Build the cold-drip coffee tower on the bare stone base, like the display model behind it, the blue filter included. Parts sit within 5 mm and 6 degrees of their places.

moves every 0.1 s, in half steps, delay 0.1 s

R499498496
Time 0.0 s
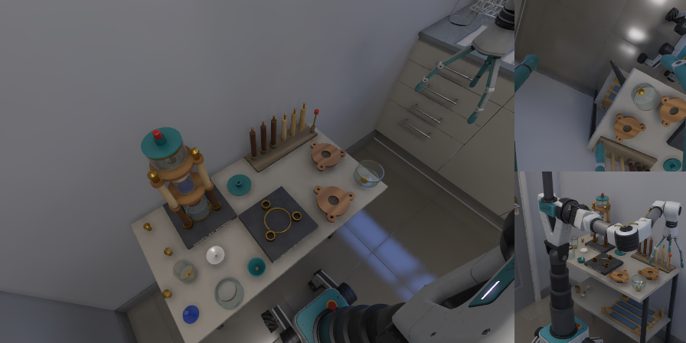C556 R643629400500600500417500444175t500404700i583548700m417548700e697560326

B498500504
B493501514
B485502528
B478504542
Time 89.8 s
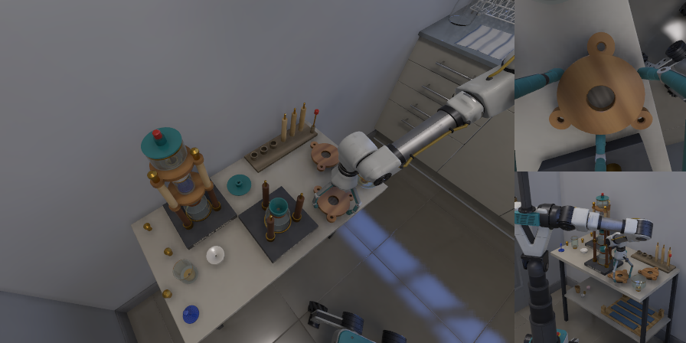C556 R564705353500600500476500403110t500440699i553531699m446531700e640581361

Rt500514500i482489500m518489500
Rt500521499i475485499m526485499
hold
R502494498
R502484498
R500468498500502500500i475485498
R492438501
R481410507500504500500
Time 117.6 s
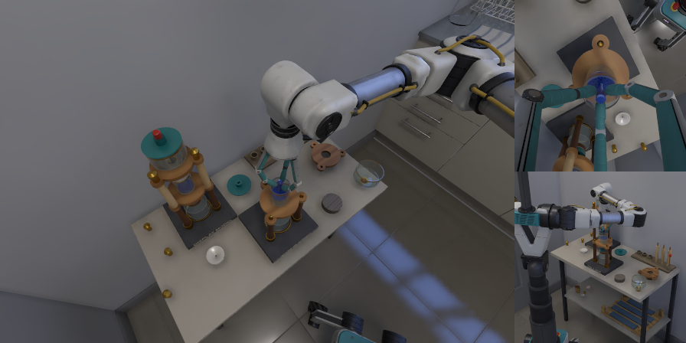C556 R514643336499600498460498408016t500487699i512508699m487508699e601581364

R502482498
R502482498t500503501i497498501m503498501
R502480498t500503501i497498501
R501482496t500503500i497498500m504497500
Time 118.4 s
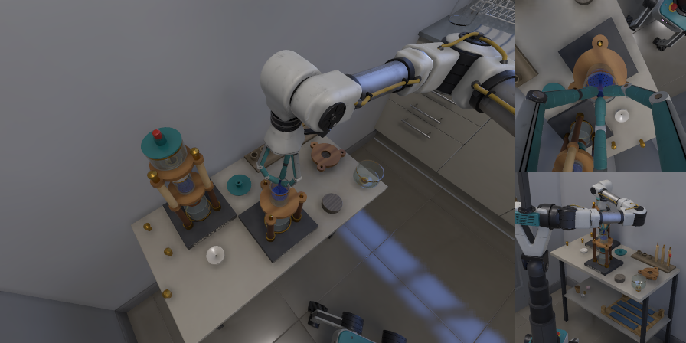C556 R514639336499600498460498408004t500492699i507504700m493504700e601580364

R502502498t500505500i496497500
R502508498t500501500i498499499m503499499
R502512498t500504497i493496496m508496496
R502516498t500506497i490494495m511494495
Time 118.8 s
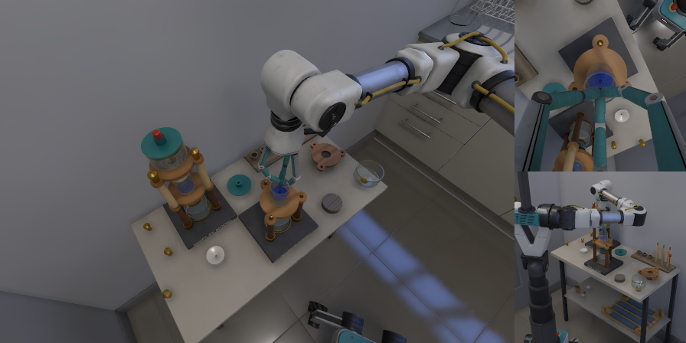C556 R514639336499600498460498408000t500494700i506503700m494503700e601580364

R502516498
R502516498
R501516496
R499516496
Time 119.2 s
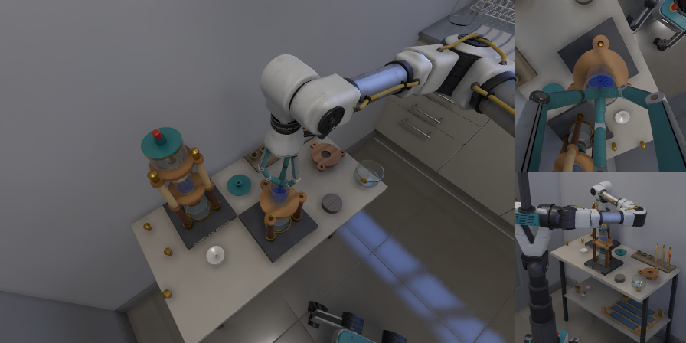C556 R514642336499600498460498408000t500494699i505502699m495502700e601581364

R501518496
R501518496
R502518498e508502501
R502516498m509495496e506496501
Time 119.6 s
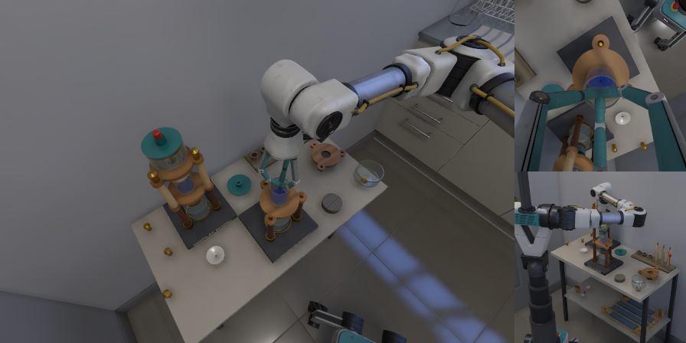C556 R514644336499600498460498408000t500494699i505502699m495502700e602581364

R502516498e506498501
hold
R501510496
hold
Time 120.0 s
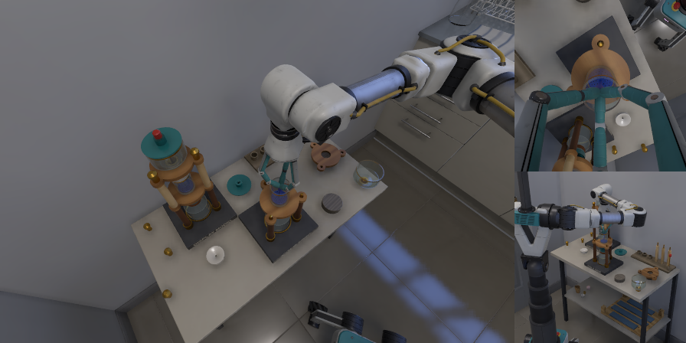C556 R514646336499600498460498408000t500494699i505503699m495502699e602581364

hold
hold
R502490500
R502474500
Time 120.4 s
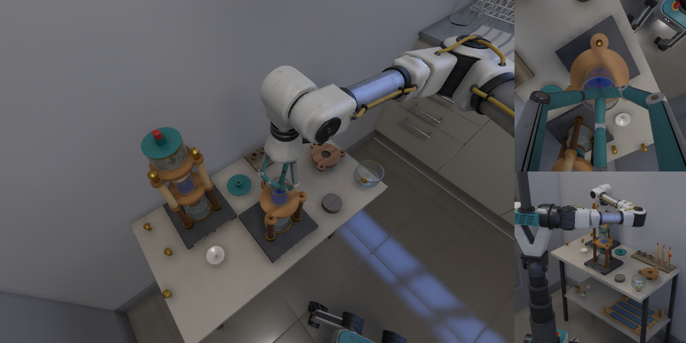C556 R513646336499600498460498408000t500494699i505503699m495503700e602581364

R495448495
R483430487i492496497
R461446472t500495500i501501499m499501499
R436476459t500478501i519511501m481511501
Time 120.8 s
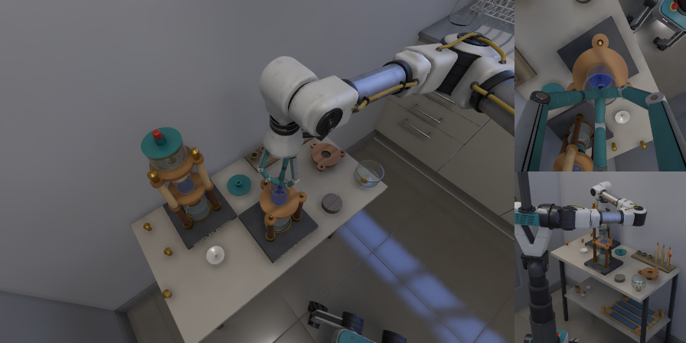C556 R512639336499600498460498408000t500494699i505503699m495502699e599579364

R411516445t500469501i531518501m470518501
R393544436t500470500i529517500m471517500
R384560429502500500500i516510499
R379566426
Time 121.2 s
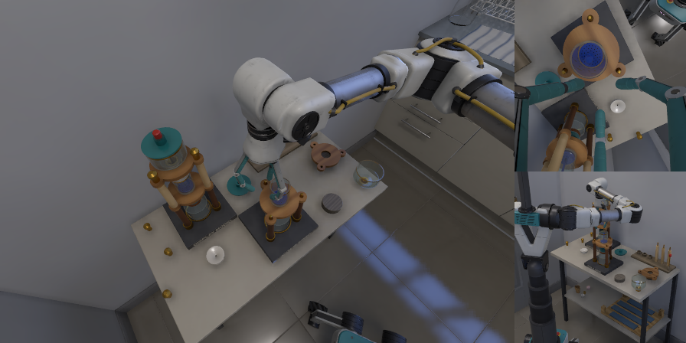C556 R499641328499600498460498408066t500461700i534520700m466519700e582583359

R379570426e384534439
R381570426
R388580428
R395590433
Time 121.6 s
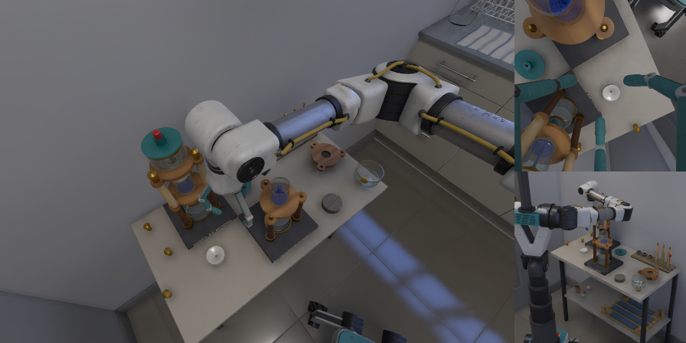C556 R479652317500600499460499408073t500457699i537522699m463521699e563588349

R409608443502500502500
R425622454
R447636467
R466644478e471560448
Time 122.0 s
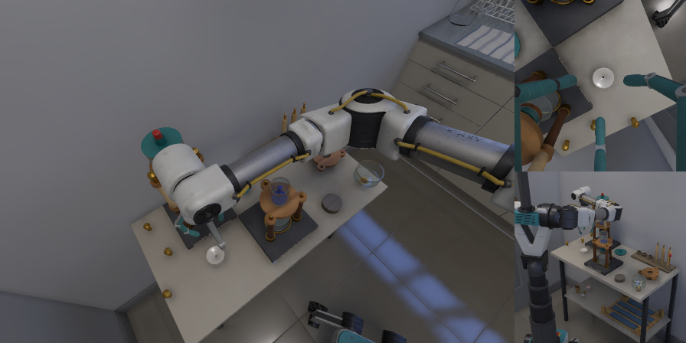C556 R465669309501600499460499408073t500457699i537522699m463521699e551596337

R481646487
R493638493
R499612496
R501580496
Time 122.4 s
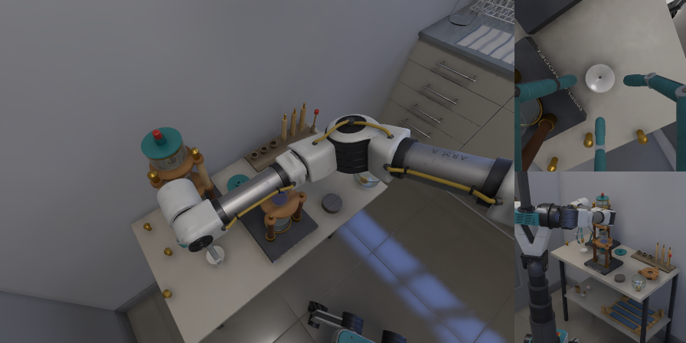C556 R461692307500600499460500408073t500457699i537522699m463521699e549605331

R502544498
hold
R502506498
hold
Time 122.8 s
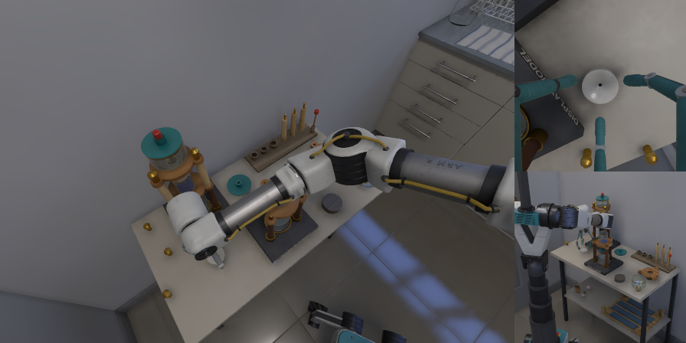C556 R461700307500600500460500408073t500457699i537522699m463521699e549608329

hold
hold
R502504498
R502514498
R502530498502500498500
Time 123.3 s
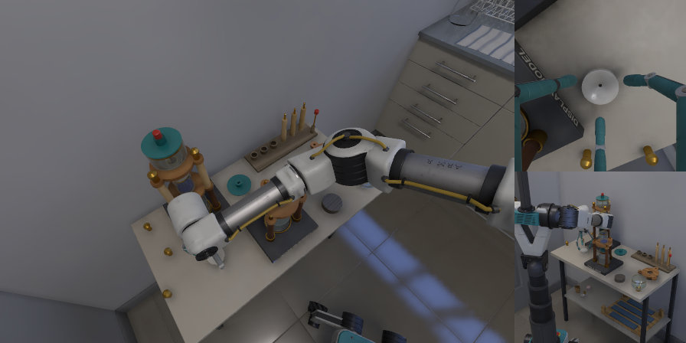C556 R461700307499600500460499408073t500457699i537522699m463521699e549608329

R502540498t500503500i498498500m502499500
R502540498t500505500i496497500m504498500
R502534498t500505500
Rt500505500i496498500m504498500
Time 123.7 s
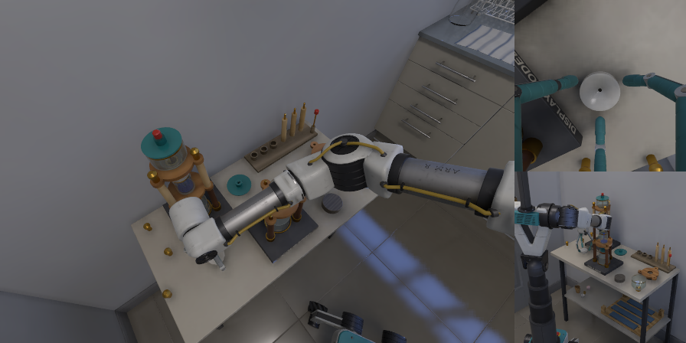C556 R461706307501600500460500408067t500461699i534520699m465520699e548611326

R502510498t500505500i496498500m504498500
Rt500505500i496498500m504498500
Rt500505500i496498500m504498500
Rt500500501i496498500m504497500
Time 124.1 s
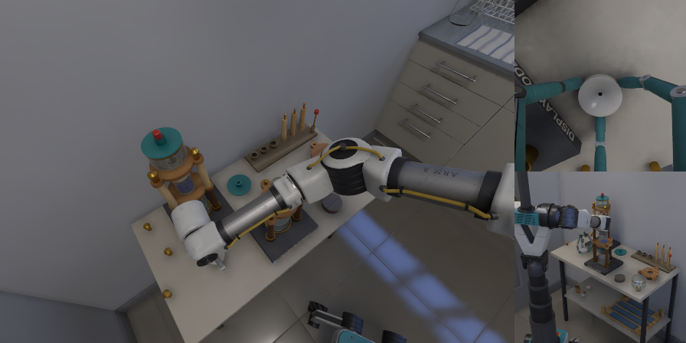C556 R461709307501600500460500408057t500466699i530518699m469518699e548612326

Rt500501500i499499500m501499500
Rt500506498i493495498m507496498
Rt500513497i487492497m514493497
Rt500515496i482489495m518490495
hold
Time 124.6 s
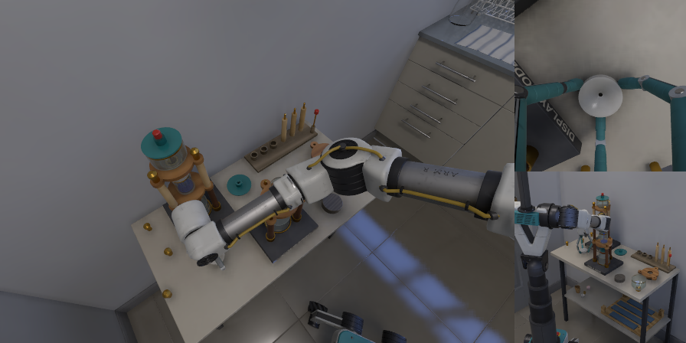C556 R462709307501600500460500408053t500468699i529517699m472517699e548612326

R502494498m516489496
R502484498
R502466498
R502434498e502470524
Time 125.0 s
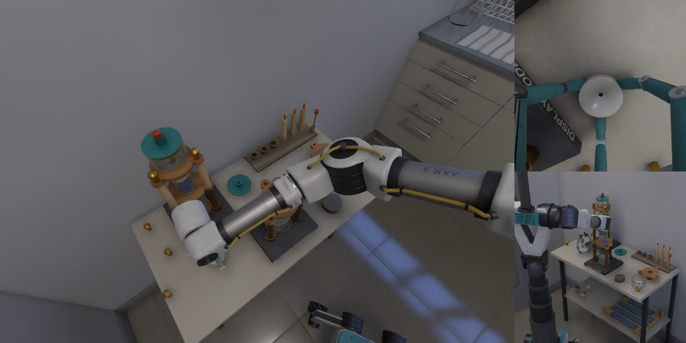C556 R462707307501600500460500408053t500469699i529517699m472517699e549611326

R502402498e502456532
R502374498e503444538
R504358499e507440539
R513352502e509438541
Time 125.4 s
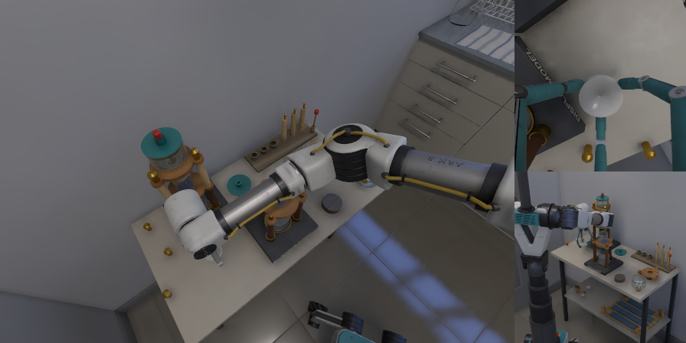C556 R462691307500600500460500408053t500469699i529517699m472517699e549604332

R524352510e518438546
R540358519e532440553
R556364529e547442561
R574376540
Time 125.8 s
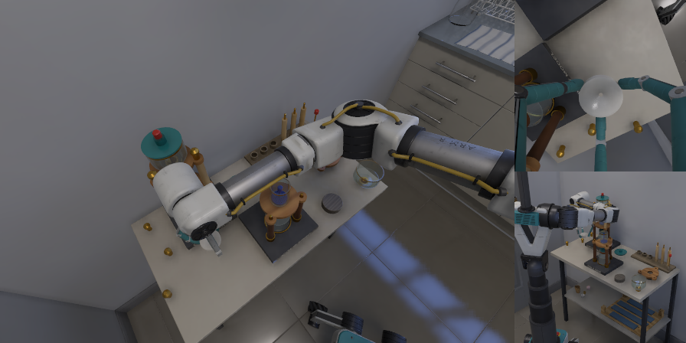C556 R466669310500600500460500408053t500469699i529517699m472517699e553594340

R590390547
R601402553
R608412558
R612416561
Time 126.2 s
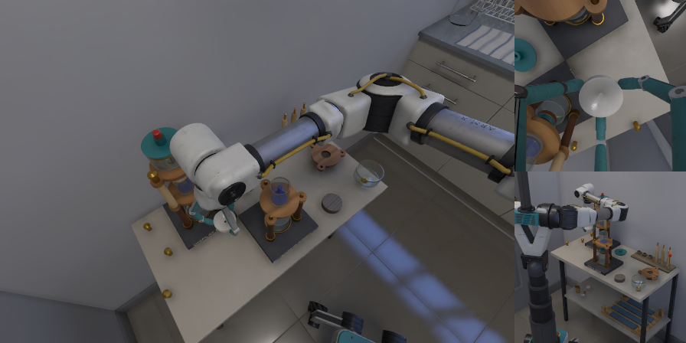C556 R481653318500600500460500408053t500469699i529517699m472517699e566588351

R612420561
R612420561
R612422559
R605428556
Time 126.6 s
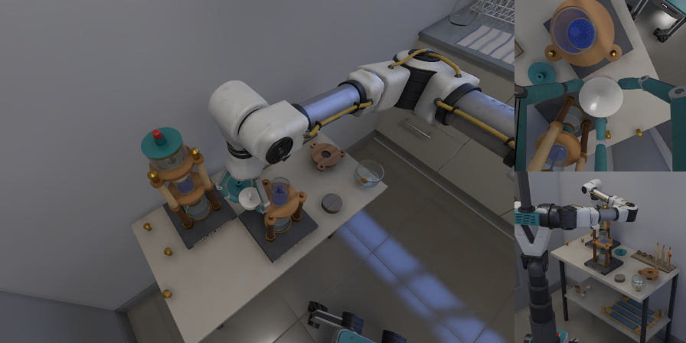C556 R498641328500600500460500408053t500469699i529517699m472517699e583582360

R596440550
R576472539
R556506527e563492513
R533530514m516488495e540498507
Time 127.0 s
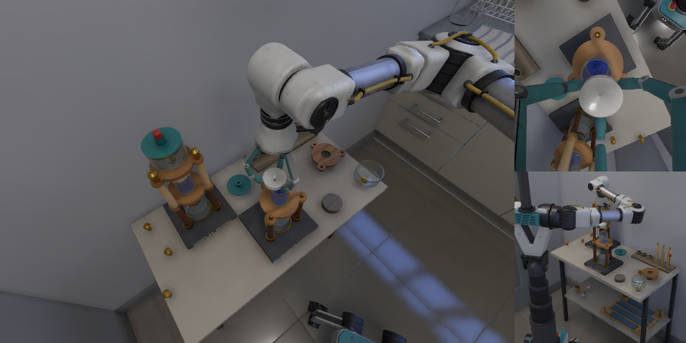C556 R512635335500600500460500408053t500469699i529517699m472517699e597578364

R515538505e525506504
R506528501
R502516498
hold
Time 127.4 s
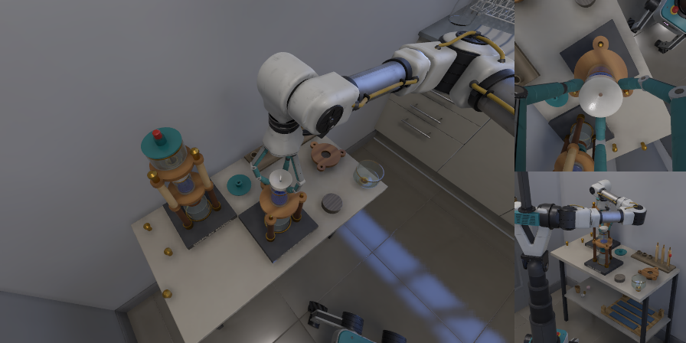C556 R514640336501600500460500408053t500468699i529517699m471517699e600579364

hold
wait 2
R501502496
R501506496498498500500
R502512498
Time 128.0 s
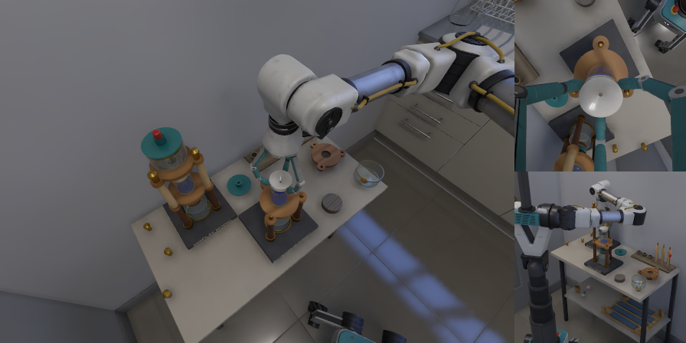C556 R514640336501600500460500408053t500468699i529517699m471517699e600579364

R502512498
R502514498
R501512496
R501512496
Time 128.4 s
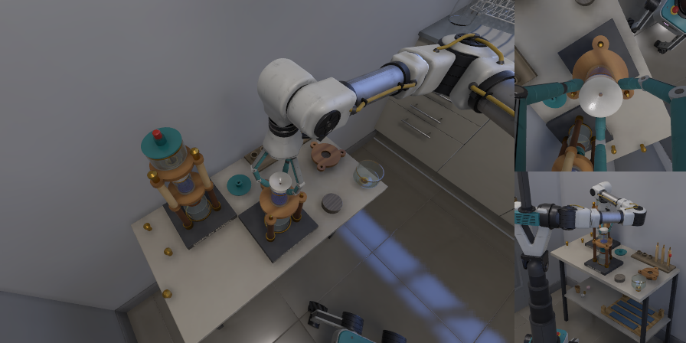C556 R514643336501600499461499408053t500468699i529517699m471517699e600580364

R502510498
R502510498
R502508498t500513498i484488496
hold
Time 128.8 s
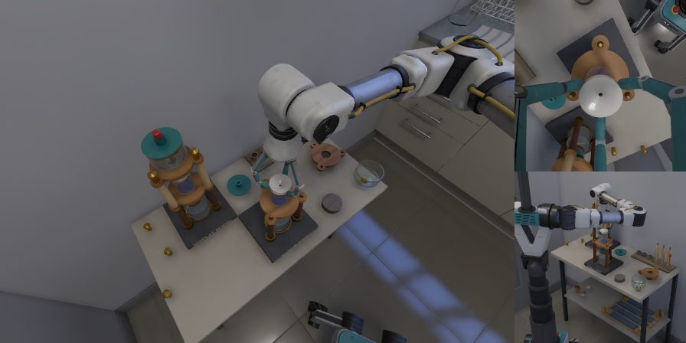C556 R514645336500600499461499408053t500468699i529517699m471517699e600581364

hold
Rt500513497m515490496
R502500498t500506499i492495499m507495499
R502498498t500501500i500501500m500501500
Rt500499500i501501500m499501500
Rt500498500i502501500m499501500
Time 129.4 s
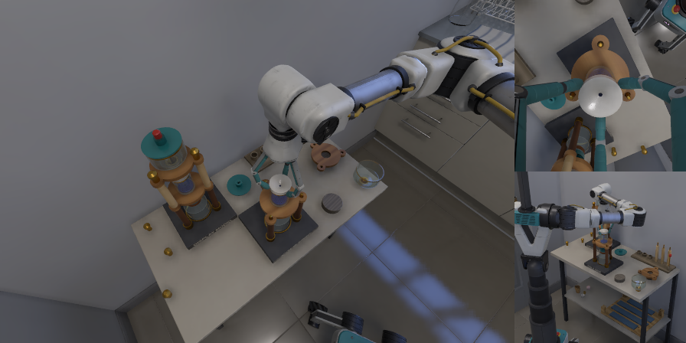C556 R514645336500600499461499408057t500466699i530518699m470518699e600581364

R502496498t500497500i502500500m498500500
R501492496t500497500i503501500m497501500
R501482496t500491500i507504500m493504500
R502468498
R502448502500500502500
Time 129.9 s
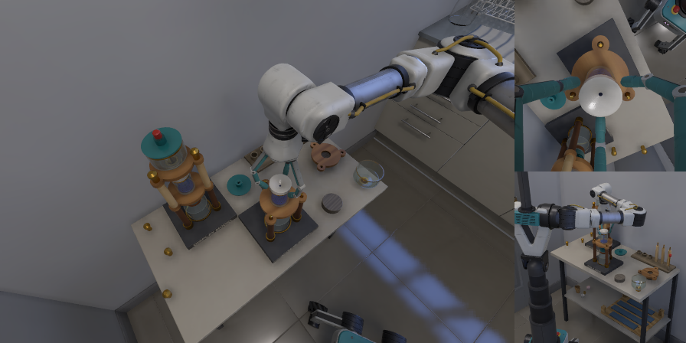C556 R514643336501600499461499408071t500458699i536521699m464521699e600580364

R502436510t500504500i497498500m503498500
R504446532t500510500i491495500m509495500
R508470557502500502500t500512500i490494500m510494500
R509498588505500503500t500512500i490494500m510494500
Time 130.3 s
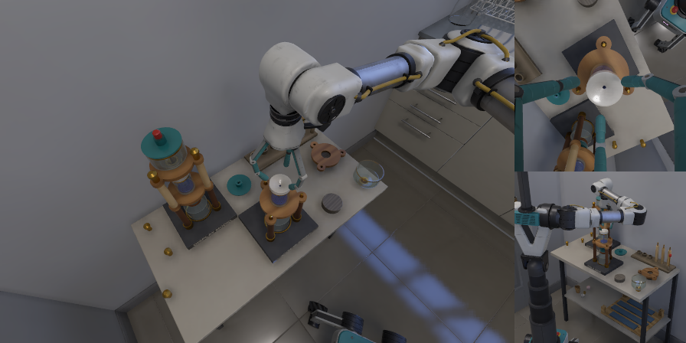C556 R514636340500600499461499408056t500466699i530518699m470518699e602578364

R514518613t500501500i499499500m501499500
R514532627505500503500t500505499i493496499m507496499
R516536635505500503500t500502500i498499500m501499500
R516540637507500503500i496498500m503498500e535502502
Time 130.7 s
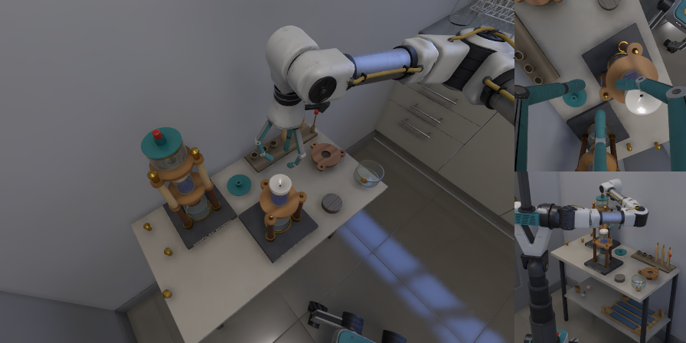C556 R516640359498600501461500408041t500473699i523514699m477514699e608578365

R516538637t500503501i498499501m502499501e527500501
R516540637507500503500t500504499i494496499m506496499e520500500
R516538637507500503500t500501500i499499500m501499500
R514538638507500505500t500500501
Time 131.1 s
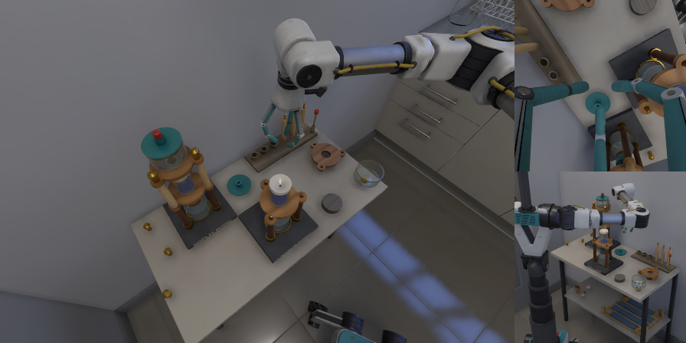C556 R518646381497600503461502408033t500476699i519511699m481511699e612578365

R514538638t500499501i502501501m498501501
R514538638507500505500
R516538637
R516540635507500505500
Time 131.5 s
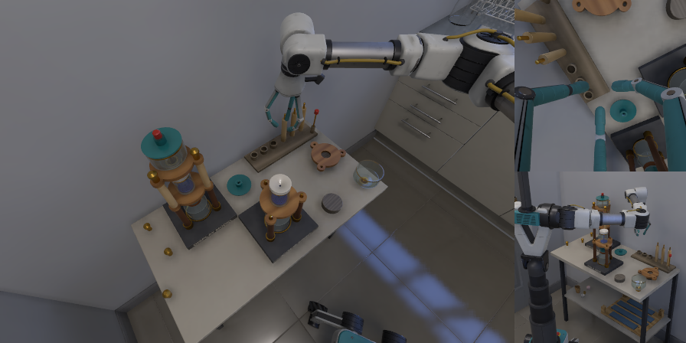C556 R520653403495600505461503408037t500475700i521512700m479512700e610580365

R518538635
R514538623507500503500
R513536607507502503500e446514491
R509536574e454512492
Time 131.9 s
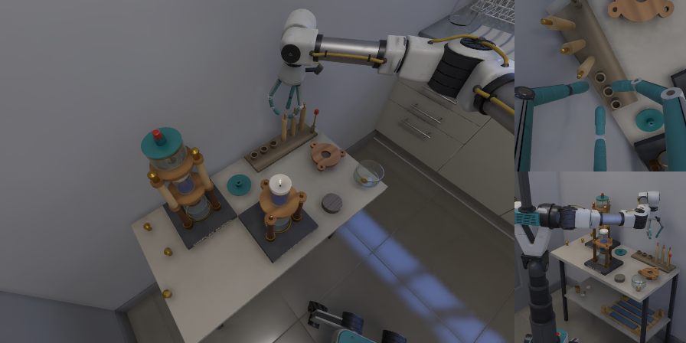C556 R522659424493600507461504408037t500475700i521512700m479512700e603583364

R506532544
R505522517504500501500
hold
hold
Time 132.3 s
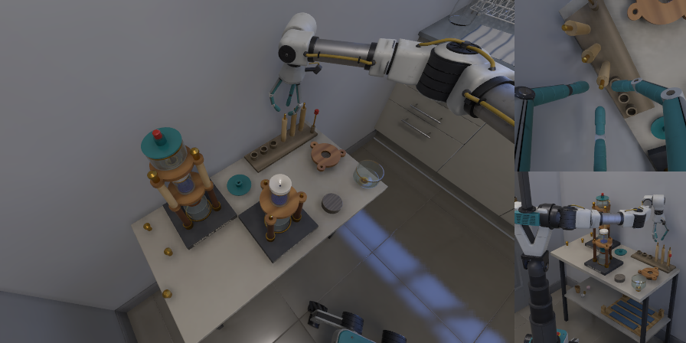C556 R523664430493599509461506408037t500475700i521512700m479512700e600584363

hold
hold
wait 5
R501506496
R499518496
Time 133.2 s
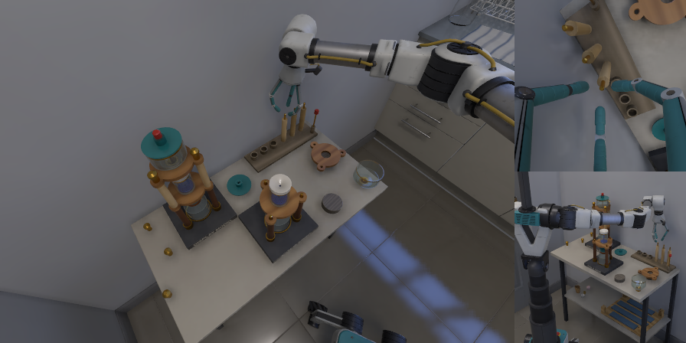C556 R523664430492599510461506408037t500475700i521512700m479512700e600584363

R499536494
R499552496
R501562496
R504566497t500503500i497498500m503499500
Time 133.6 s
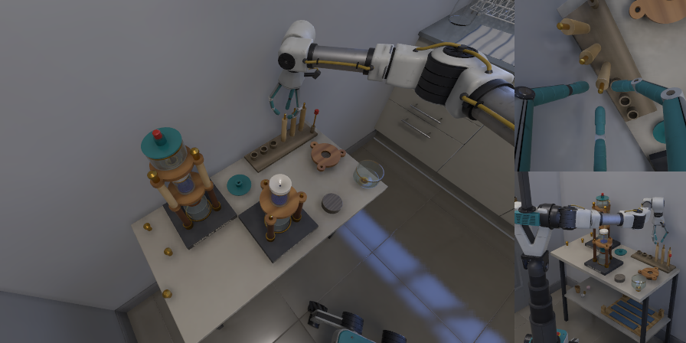C556 R523670430493599510461506408037t500475700i521512700m479512700e599587363

R501556496t500509500i492496500m508496500
R501544496t500503499i497498499m503498499
R501526496t500507498i491495497m509495497
Rt500504500i497498500m503498500
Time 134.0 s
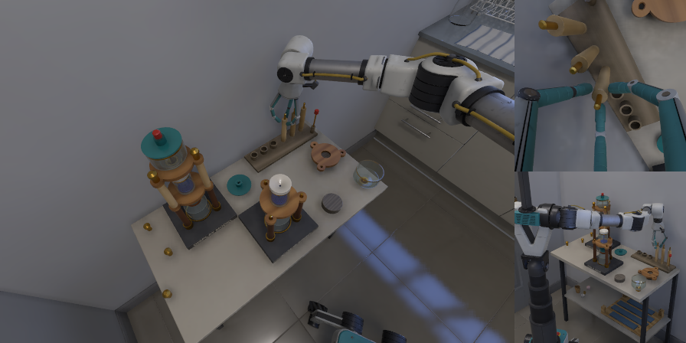C556 R523679430492599510461506408025t500481699i516509699m484509699e597590362

Rt500503501
Rt500499500i499499500m501499500
Rt500505497i491495496m508495496
Rt500510495i485492493m515492493
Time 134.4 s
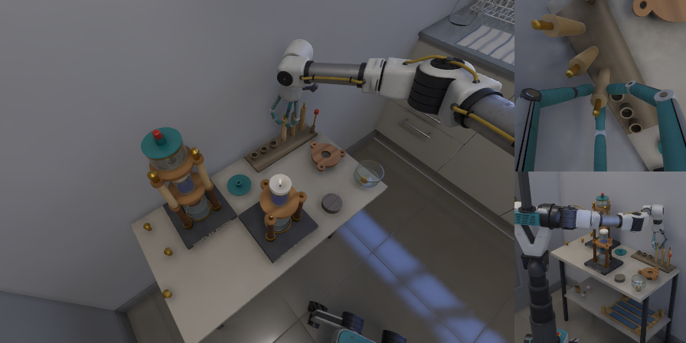C556 R523681430492599510461506408020t500483699i514508699m486508699e597590362

Rt500512496i485492494m515492494
Rm514492495
hold
Rt500510497
R501492496i487492495
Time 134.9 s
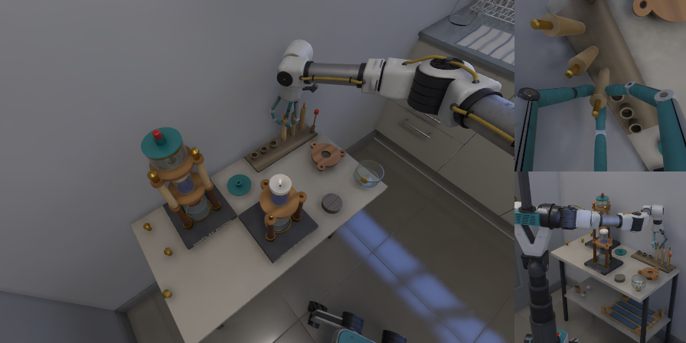C556 R523681430493599510461506408017t500484698i512507698m488508698e597590362

R501480496
R501464496
R500446488
R495432472
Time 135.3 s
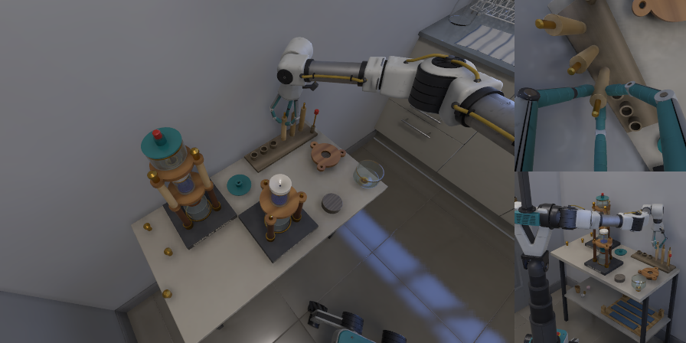C556 R523677429493599510461506408017t500484698i512507698m488508698e598589362

R484424442
R472422412e526472512
R462422387e526470510
R457422374498500498500
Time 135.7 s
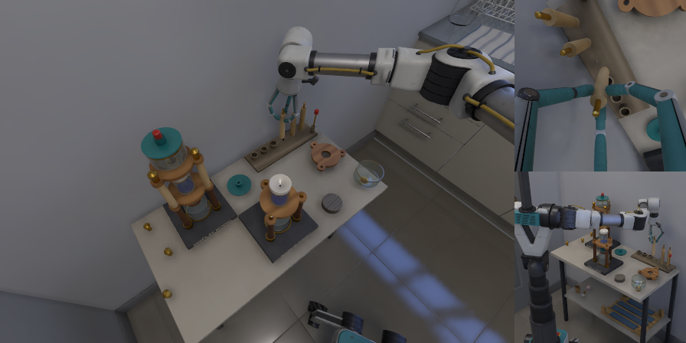C556 R519666419492599510461506408017t500484698i512507698m488508698e604585364

R457422370m513491494
R456422368
R456420368
R456422368
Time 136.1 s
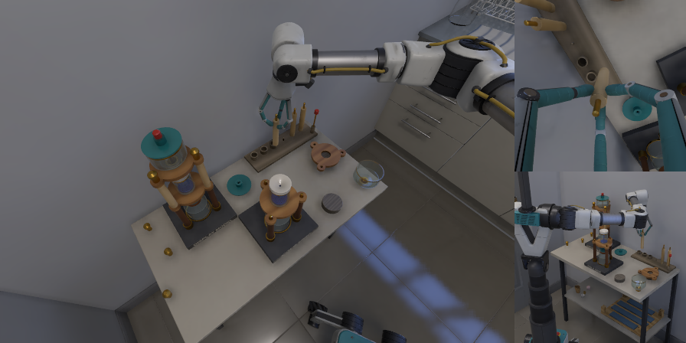C556 R511654399493599510460506408017t500484698i512507698m488507698e605582364

R456420368
R456420368
R456422366498500498500
R456422366e448484493
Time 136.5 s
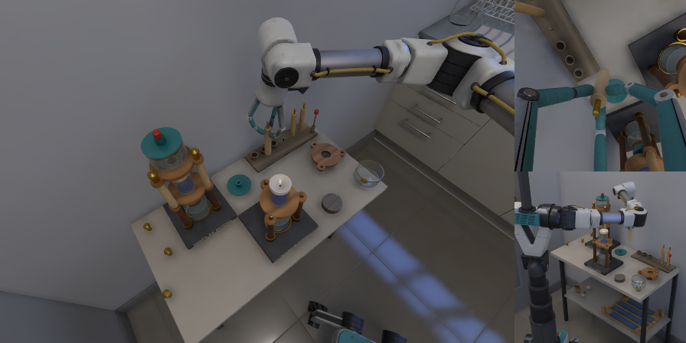C556 R504642379493599509460506408017t500484698i512507698m488507698e601580364

R454422368e446480491
R456422368
R464420366
R476418366498500500500
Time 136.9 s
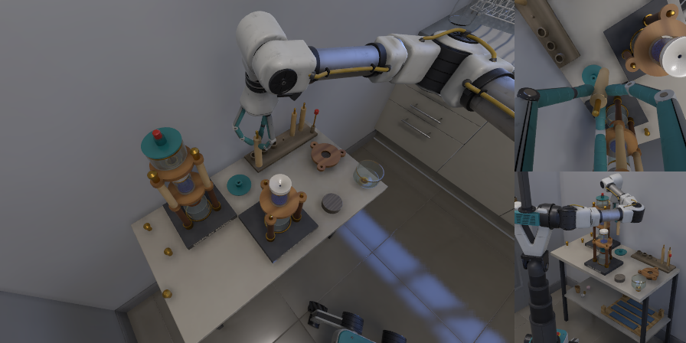C556 R497630358493599509460506408017t500484698i512507698m488507698e591577362

R496418365e460472491
R517420367498500498500e475454494
R540424369e492448499
R555436376i487491494m513490494e507438503
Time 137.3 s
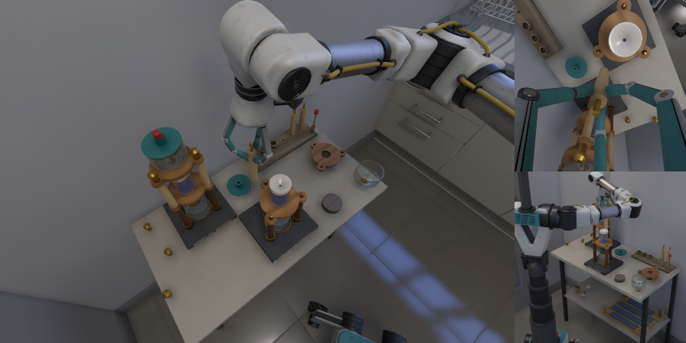C556 R497618338493599508460505408017t500484698i512507698m488507698e585571361

R560468392e515456505
R555506411498500498500e519480505
R541554436e524512508
R526586461
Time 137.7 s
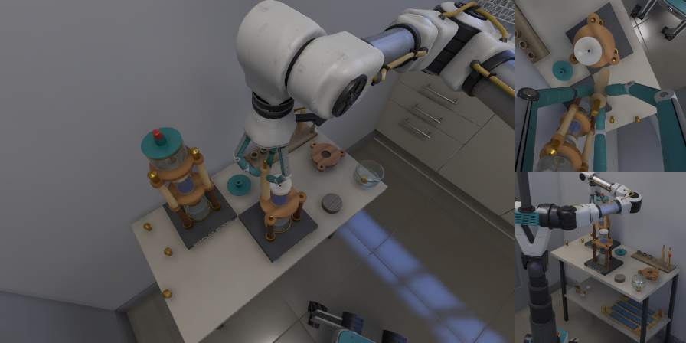C556 R505617323494599508460505408017t500484698i512507698m488507698e587566362

R515590479
R506572489
R503542493498500500500
R501520496
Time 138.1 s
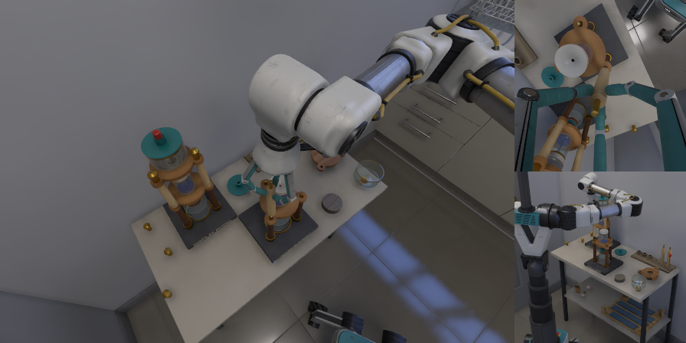C556 R507629320494600507460505408017t500484698i512507698m488507698e588571362

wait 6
R502498498
hold
hold
R502500498502500500500
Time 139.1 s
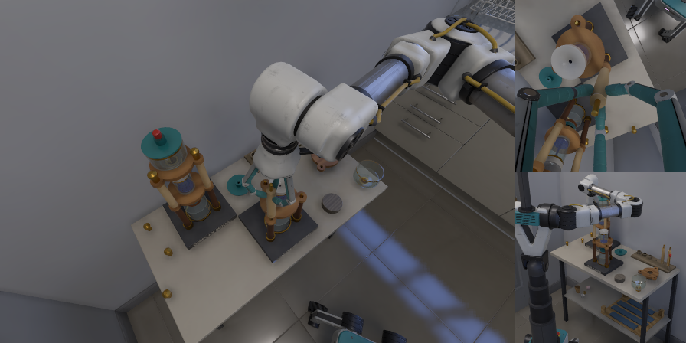C556 R507630320494600507460504408017t500484698i512507698m488507698e589572362

R501504496504500501500
R503508495505500503500
R503512493505500503500
R503514495
R503514495502500502500
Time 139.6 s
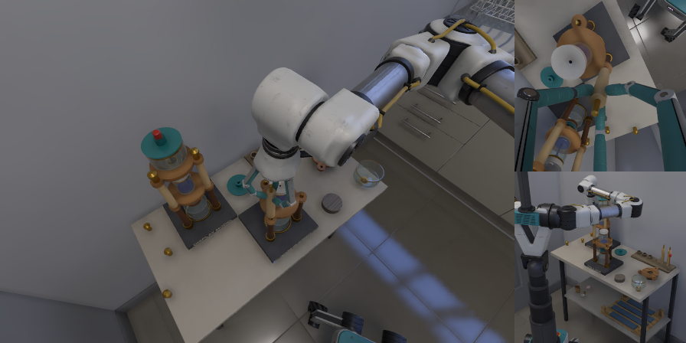C556 R507632320493599509460505408017t500484698i512507698m488507698e589573362

R502514498
R502512498
R501512496
R501512496
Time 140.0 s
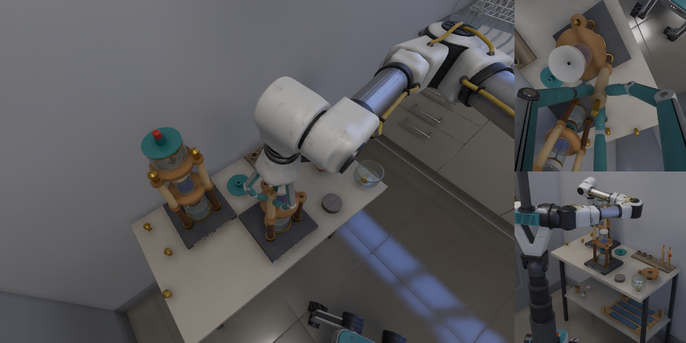C556 R507634320492599510460506408017t500484698i512507698m488507698e589574362

R501512496
R501512496
R502512498
R502510498
